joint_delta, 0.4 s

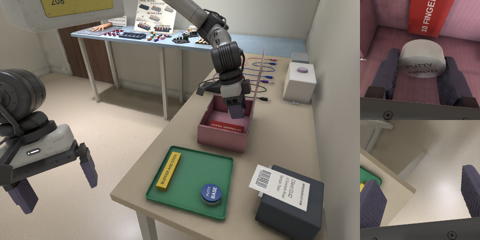R joints 33 61 -56 126 41 -82 87, 424 -300 160, 34 -6 -94, -46 -88 -11, 94. L joints 41 38 -62 104 34 -86 74, 516 206 102, 32 10 -94, -31 95 0, 48. Torso joints 441. Base. Camera 731 -339 464, -53 62 -58, 77 64 -2

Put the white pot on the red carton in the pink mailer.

R500499500500499500500500 L464485490435464565495497 B500500500
